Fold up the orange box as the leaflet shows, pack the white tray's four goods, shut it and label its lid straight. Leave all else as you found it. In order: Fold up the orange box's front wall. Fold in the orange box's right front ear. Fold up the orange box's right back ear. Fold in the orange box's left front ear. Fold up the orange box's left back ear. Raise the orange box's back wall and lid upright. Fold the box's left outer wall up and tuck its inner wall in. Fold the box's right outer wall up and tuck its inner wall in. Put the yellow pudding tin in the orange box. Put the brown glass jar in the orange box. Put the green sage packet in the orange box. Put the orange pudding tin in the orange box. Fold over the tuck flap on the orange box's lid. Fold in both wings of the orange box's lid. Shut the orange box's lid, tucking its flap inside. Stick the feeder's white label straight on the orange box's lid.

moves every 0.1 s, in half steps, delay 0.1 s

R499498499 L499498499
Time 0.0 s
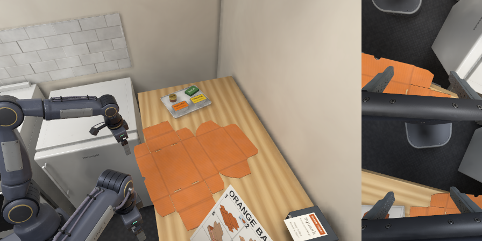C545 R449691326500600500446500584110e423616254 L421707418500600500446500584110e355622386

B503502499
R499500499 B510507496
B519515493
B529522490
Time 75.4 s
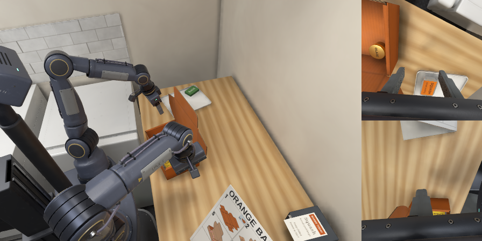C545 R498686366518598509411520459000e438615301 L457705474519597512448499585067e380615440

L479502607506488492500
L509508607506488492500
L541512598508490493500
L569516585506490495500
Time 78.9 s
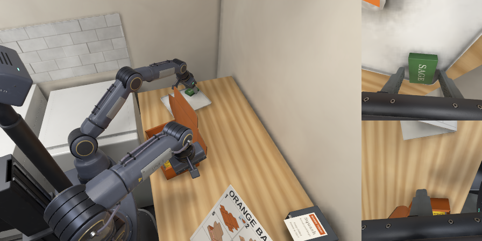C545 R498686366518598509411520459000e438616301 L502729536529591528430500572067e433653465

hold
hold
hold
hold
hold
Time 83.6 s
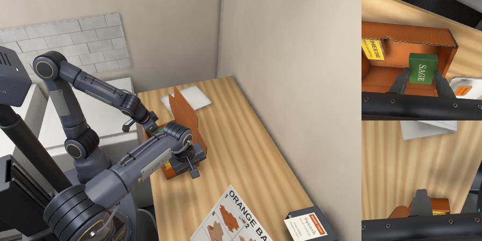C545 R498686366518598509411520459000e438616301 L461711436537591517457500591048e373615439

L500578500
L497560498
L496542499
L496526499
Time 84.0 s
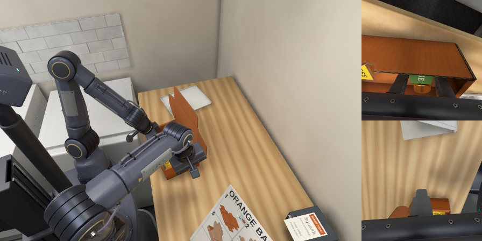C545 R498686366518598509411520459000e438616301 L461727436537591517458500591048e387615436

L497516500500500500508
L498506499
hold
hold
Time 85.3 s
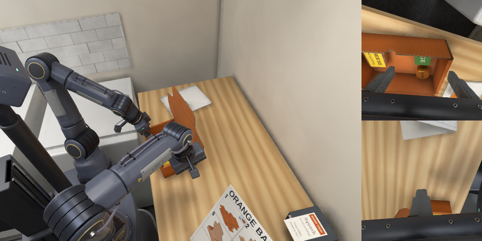C545 R498686366518598509411520459000e438616301 L452708436537592516462499593105e363618441

L496494562504536511500
L497494568504536511500
L497496568504538511500
L495496566504538511500
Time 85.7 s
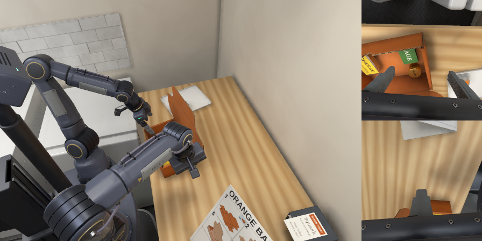C545 R498686366518598509411520459000e438616301 L451706449532594509488495599105e361618441

L496496565506536509500
L497496568506536509500
L495496566504536511500
L498496566504538511500
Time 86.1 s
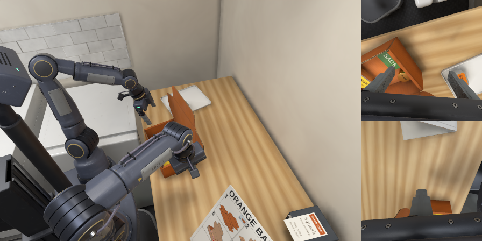C545 R498686366518598509411520459000e438616301 L451705464527596503516492598105e367617440

L500498563504538511500
L505500556504536511500e564496498
L513502555504536511500
L526504552506536509500
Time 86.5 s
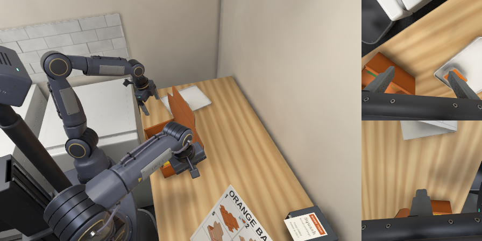C545 R498686366518598509411520459000e438616301 L451705478519598499543493590105e379615440

L536510552506536509500
L552514547504536511500
L567518541503536510500
L581524536503538510500
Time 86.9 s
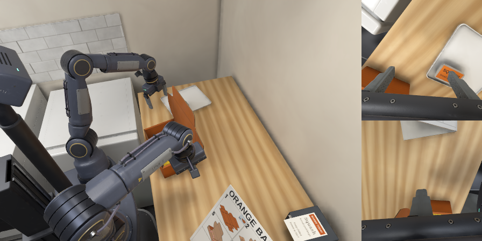C545 R498686366518598509411520459000e438616301 L459707489511599498566494575105e398618443

L584528531506536509500
L586528529506536509500
L581524526504532508500
L551516516502520504500
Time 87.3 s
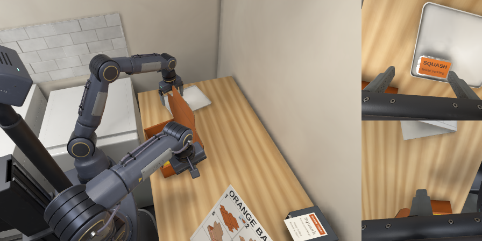C545 R498686366518598509411520459000e438616301 L478713496502600499584499554105e419630449

L516504505
hold
hold
L498530496503500500500e512506494
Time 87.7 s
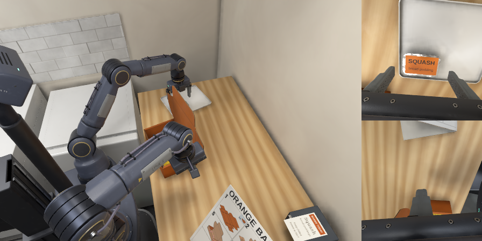C545 R498686366518598509411520459000e438616301 L484715499500600499589500546105e426635452

L498562493e518512496
L496562495
L496546499
L498530499
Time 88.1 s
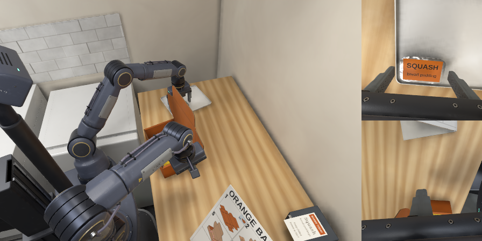C545 R498686366518598509411520459000e438616301 L484726498500600501589500546105e429637452

L498518499
L498508499
hold
hold
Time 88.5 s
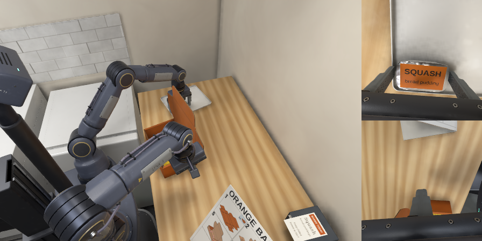C545 R498686366518598509411520459000e438616301 L484730498500600501589500546105e429638452

L498498499500500500480
hold
hold
hold
hold
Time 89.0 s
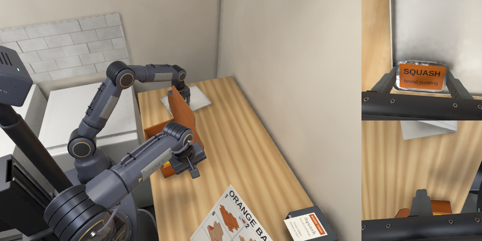C545 R498686366518598509411520459000e438616301 L484730498500600500589500546088e429638452

hold
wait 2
L498456499
L490416497
L462410487
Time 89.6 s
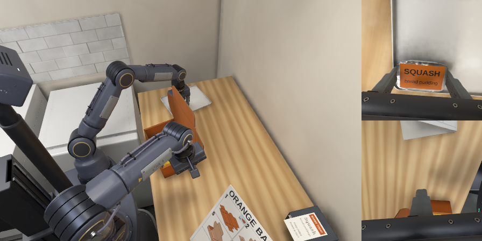C545 R498686366518598509411520459000e438616301 L484727498500600500589500546087e428637452

L432430474
L408450466500502500500
L399468464e413446472
L395474463
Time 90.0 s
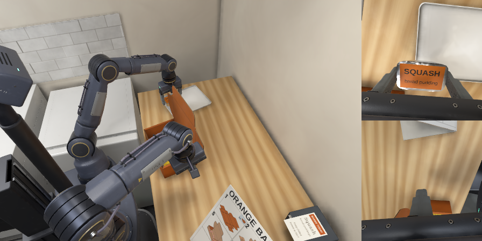C545 R498686366518598509411520459000e438616301 L471712493500600501589499545087e413625447

L394476458
L407476445
L427478427499502502500
L469486409
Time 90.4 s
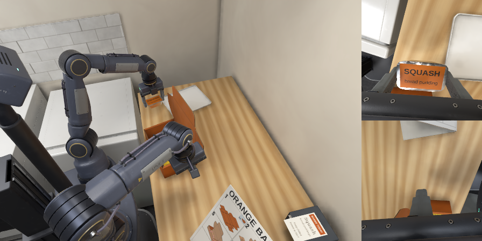C545 R498686366518598509411520459000e438615301 L450706484501600501589499545087e390616442

L509494394
L539498394
L553500397500502500500
L556502399
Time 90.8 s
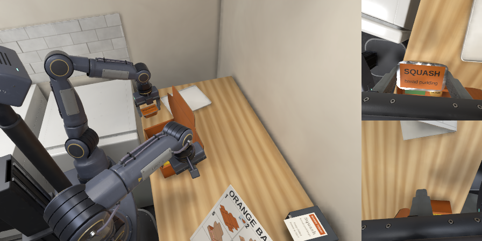C545 R498686366518598509411520459000e438615301 L449705463500600501590500544087e381615439

L557502398
L556502399
L557502401e558498463
L557502401e560500457
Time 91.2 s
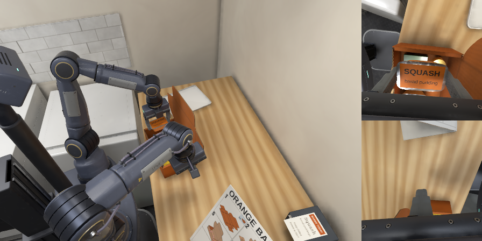C545 R498686366518598509411520459000e438615301 L462706441500600501590500543087e391615435

L553502407e555504461
L531500443
L509498482
hold
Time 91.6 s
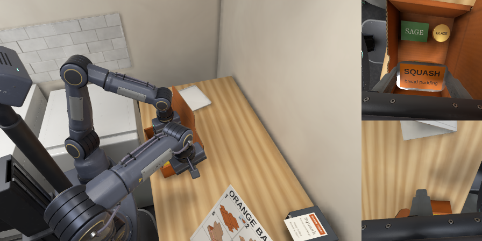C545 R498686366518598509411520459000e438615301 L473706423500600501590500543087e401615427

hold
L497498500500502500500
hold
L494520505500502500500
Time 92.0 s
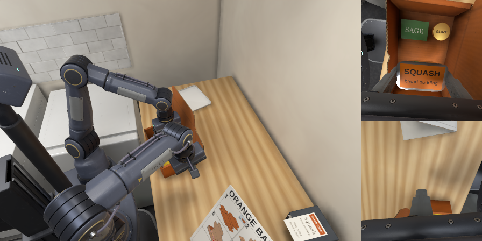C545 R498686366518598509411520459000e438615301 L473706423500600501590500543087e401615427

L486560515498504499500
L484584515497504500500
L488584509
L496568502
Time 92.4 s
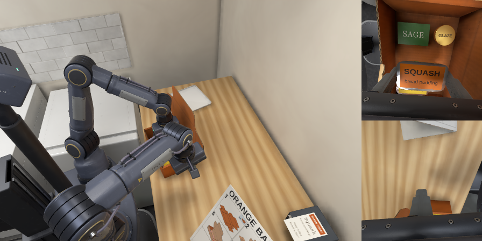C545 R498686366518598509411520459000e438615301 L471717425500600500591500541087e405616428

L497550500
L497532500
L497520500
L498510499500500500509
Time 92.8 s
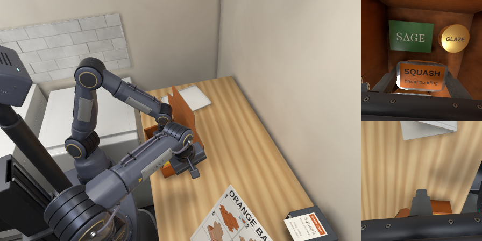C545 R498686366518598509411520459000e438615301 L471729426500600499591500541087e412618428

L498504499
hold
hold
hold
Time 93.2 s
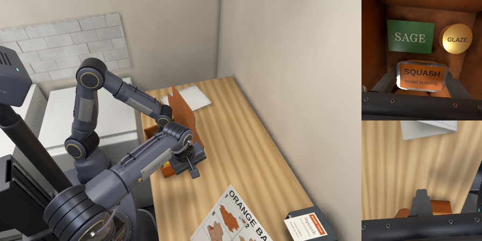C545 R498686366518598509411520459000e438615301 L471731425500600499591500541087e413619428

hold
hold
hold
L497450500
L499402502501500498460
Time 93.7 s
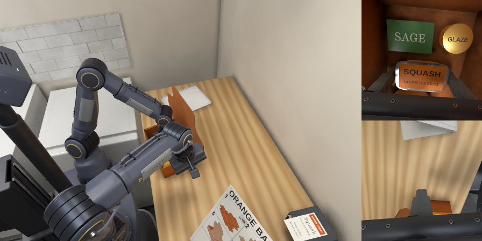C545 R498686366518598509411520459000e438615301 L470730425499600499591501541096e413619428

L494384508501500498460e432480507
R496492505 L487394520500500500460e440486510
R492462524 L477414550
R485428546499500502500 L464436578497500500500
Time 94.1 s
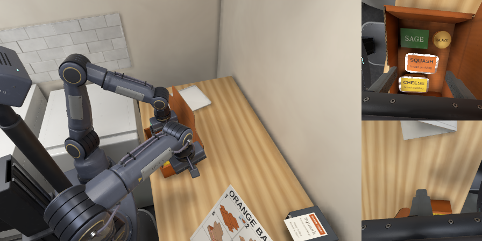C545 R498685367518598509411520459000e438616301 L469706429501600500591499541088e399615430

R481412556 L456452592494500501460
R480408560498502503500 L457456597496500499460
R481414558 L456460595497500500464
R485416564 L457458597
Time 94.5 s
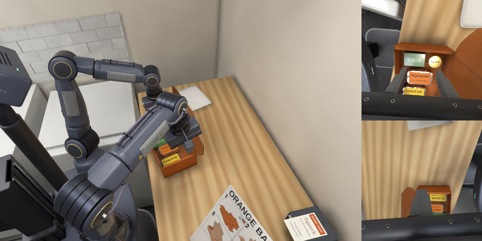C545 R494666379516598508411518459000e441615307 L460696449501600496591501541056e387614436

R488430576499500502500 L458458596498500499500
R494448588 L467458598498500499500
R501470601e523508602 L491460598497500500500
R507486603e521516608 L520464590496500499500
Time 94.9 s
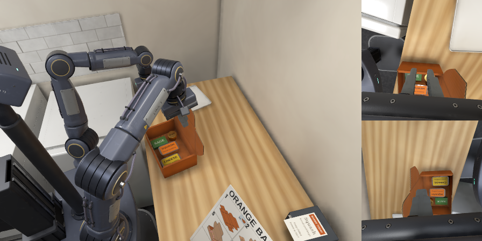C545 R493652399515599507410517459000e448615329 L453686473501600494591501541020e384615440

R509492604 L554468561
R509496602 L581470526498500499500
R506512585 L584472471e576514492
R503526565 L569472435498500499500e548506479
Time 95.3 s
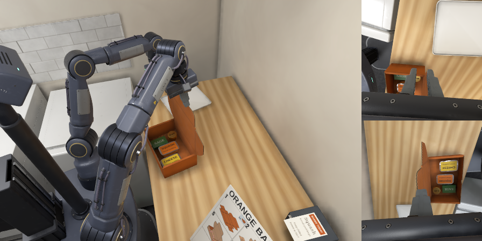C545 R495651419515599507410517459000e451620347 L466680481502600492591502541020e398618442

R500518533 L537480445500500500500e522500484
L512492477
hold
R500500497
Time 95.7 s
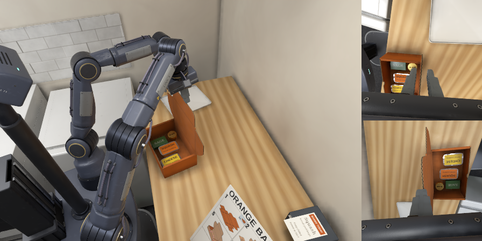C545 R495655426516599507410517459000e453624356 L473677473502600491591502540020e404618439

hold
hold
R499498494
R500498493
hold
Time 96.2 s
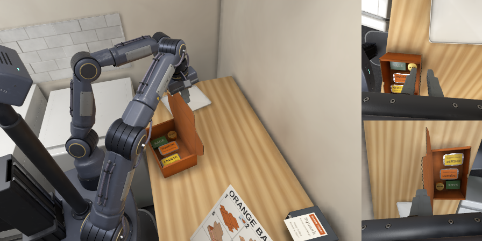C545 R495655426516599507410517459000e453624356 L473678473502600491591502540020e404618439

R500498497
hold
hold
R500504497
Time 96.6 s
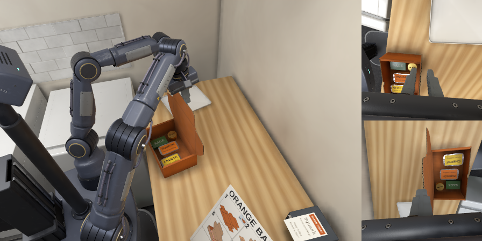C545 R496655426516599507410517459000e453624356 L473678473502600491591502540020e404618439

R500512500
R500514500
R497512498
R484510491
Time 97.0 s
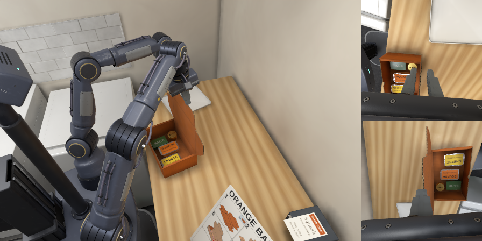C545 R496657426516598507410517459000e453623355 L473678473502600491591502540020e404618439

R471510486500502500500
R466516482
R464524481
R460534480
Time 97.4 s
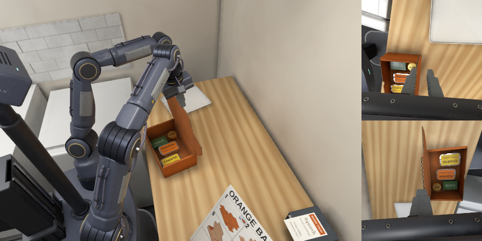C545 R489658423516598508410518460000e449619348 L473677473502600491591502540020e404618439

R460546480
R466558482
R472570484
R483570490499500502500
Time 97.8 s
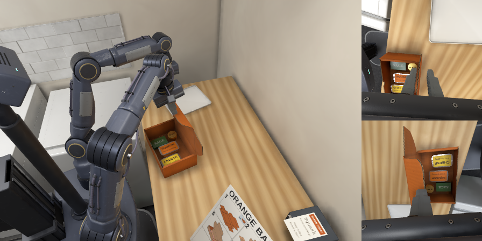C545 R482666420516598508410518460000e447617342 L473678473502600491591502540020e404619439

R489566492
R498560496
R507552500
R516548505
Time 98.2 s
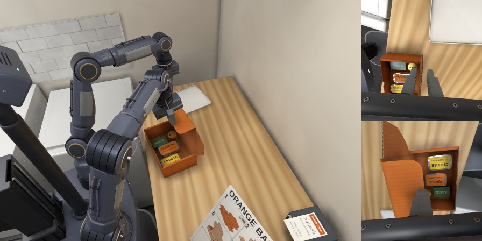C545 R480679419515599508410517460000e447616340 L473677473502600491591502540020e404619439

R520544507
R522538507
R518526506
R497494498
